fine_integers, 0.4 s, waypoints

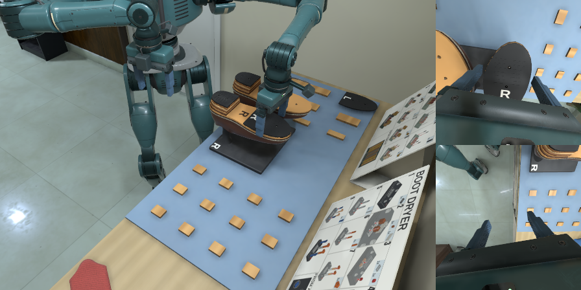R 425 -51 279, 0 0 -100, 56 83 0, 78. L 519 257 180, 0 0 -100, 62 -79 0, 105. Base. Camera 1187 -39 786, -70 15 -70, 21 98 0
42535,-5073,27941,9250,29991,8,7802,51913,25740,17957,29672,10263,-2,10532,0,0,0

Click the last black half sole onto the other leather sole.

42535,-5074,27943,9251,29992,0,7802,50639,28255,20831,29445,10907,7,10532,5,-14,1
